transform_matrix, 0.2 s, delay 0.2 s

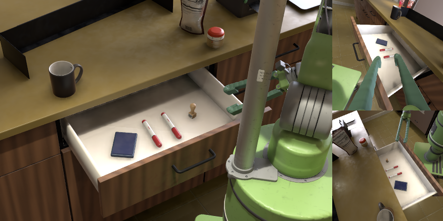R 461 181 224, 1 82 -57, 89 25 37, 56. Camera -936 221 1416, 73 10 -67, 16 -99 2
matrix: -0.451 0.892 0.006 0.461 0.510 0.252 0.822 0.181 0.732 0.374 -0.569 0.224; gripper: 0.056

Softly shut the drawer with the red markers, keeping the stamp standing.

matrix: -0.614 0.786 -0.067 0.367 0.378 0.368 0.849 0.160 0.692 0.496 -0.524 0.227; gripper: 0.034
